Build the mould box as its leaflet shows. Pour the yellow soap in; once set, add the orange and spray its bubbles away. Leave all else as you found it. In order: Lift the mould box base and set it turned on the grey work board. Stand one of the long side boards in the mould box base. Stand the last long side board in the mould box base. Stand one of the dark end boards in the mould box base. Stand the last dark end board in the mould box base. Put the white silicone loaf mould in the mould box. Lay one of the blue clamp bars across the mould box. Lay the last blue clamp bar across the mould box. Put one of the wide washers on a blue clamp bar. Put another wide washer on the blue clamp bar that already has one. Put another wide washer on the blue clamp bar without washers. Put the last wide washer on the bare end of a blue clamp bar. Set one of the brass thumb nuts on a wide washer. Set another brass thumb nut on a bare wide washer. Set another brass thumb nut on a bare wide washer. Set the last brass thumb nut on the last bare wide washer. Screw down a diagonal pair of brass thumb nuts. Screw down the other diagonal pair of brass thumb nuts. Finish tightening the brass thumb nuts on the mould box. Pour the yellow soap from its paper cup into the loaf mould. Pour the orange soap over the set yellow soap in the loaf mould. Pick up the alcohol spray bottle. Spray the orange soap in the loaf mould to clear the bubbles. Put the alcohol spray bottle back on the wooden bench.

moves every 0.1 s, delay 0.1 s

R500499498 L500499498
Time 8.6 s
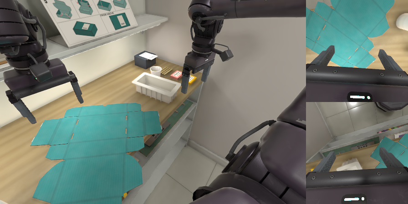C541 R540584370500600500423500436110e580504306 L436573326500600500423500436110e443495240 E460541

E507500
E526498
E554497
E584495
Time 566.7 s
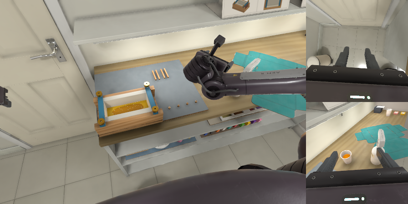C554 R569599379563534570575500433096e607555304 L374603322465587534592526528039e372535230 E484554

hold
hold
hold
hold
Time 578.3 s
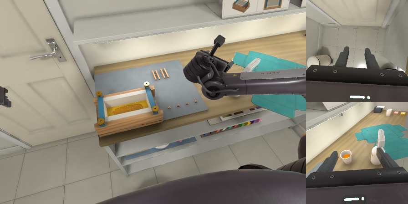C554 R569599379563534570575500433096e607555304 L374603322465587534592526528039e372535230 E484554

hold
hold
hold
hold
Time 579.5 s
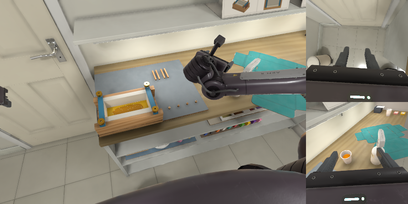C554 R569599379563534570575500433096e607555304 L374603322465587534592526528039e372535230 E484554

hold
hold
hold
hold
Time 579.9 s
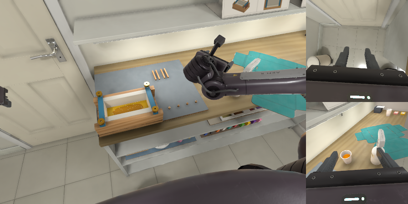C554 R569599379563534570575500433096e607555304 L374603322465587534592526528039e372535230 E484554

hold
hold
hold
hold
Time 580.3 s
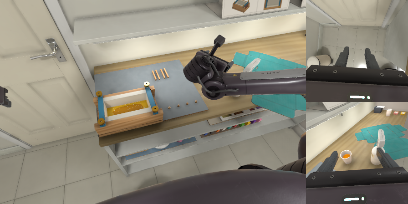C554 R569599379563534570575500433096e607555304 L374603322465587534592526528039e372535230 E484554

hold
hold
hold
hold
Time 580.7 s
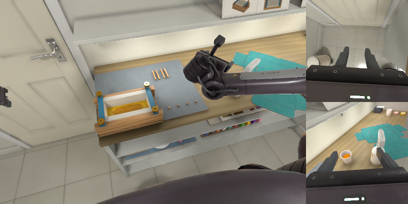C554 R569599379563534570575500433096e607555304 L374603322465587534592526528039e372535230 E484554

hold
hold
hold
hold
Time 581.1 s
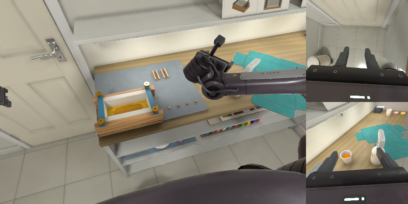C554 R569599379563534570575500433096e607555304 L374603322465587534592526528039e372535230 E484554

hold
hold
hold
hold
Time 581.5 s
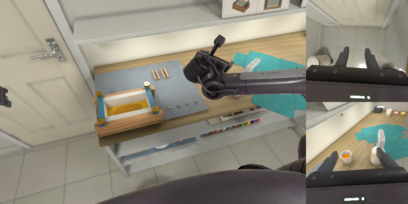C554 R569599379563534570575500433096e607555304 L374603322465587534592526528039e372535230 E484554

hold
hold
hold
hold
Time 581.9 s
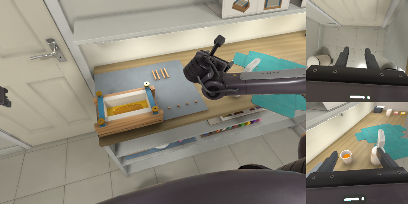C554 R569599379563534570575500433096e607555304 L374603322465587534592526528039e372535230 E484554

hold
hold
hold
hold
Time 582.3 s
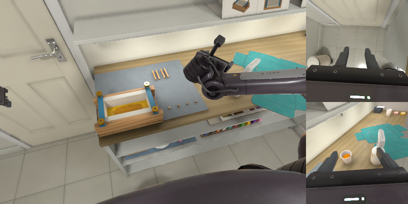C554 R569599379563534570575500433096e607555304 L374603322465587534592526528039e372535230 E484554

hold
hold
hold
hold
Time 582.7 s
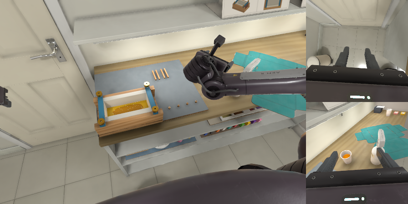C554 R569599379563534570575500433096e607555304 L374603322465587534592526528039e372535230 E484554

hold
hold
hold
hold
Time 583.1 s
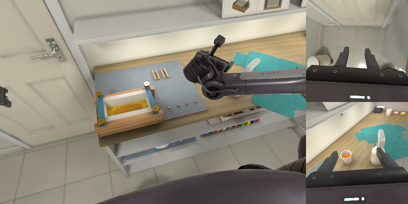C554 R569599379563534570575500433096e607555304 L374603322465587534592526528039e372535230 E484554

hold
hold
hold
hold
